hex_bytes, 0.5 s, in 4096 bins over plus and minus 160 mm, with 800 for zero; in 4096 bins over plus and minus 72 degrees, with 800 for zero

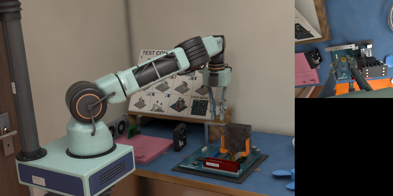R 231 578 1768, -1 100 0, 90 1 -44, 19. Base. Camera 726, -2 27 96, 100 8 0

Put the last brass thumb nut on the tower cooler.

721C6BAC47FA7FC61BE68800800800
